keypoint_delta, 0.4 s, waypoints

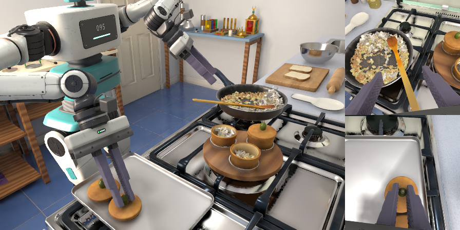R -117 407 394, 33 86 -39, -77 0 -64, 16. L 124 284 814, 70 71 -11, -15 0 -99, 80. Base. Camera 493, -1 47 88, 100 3 0

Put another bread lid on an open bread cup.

R500494500496500497503500503 L499501501502498499502499499 B500500500
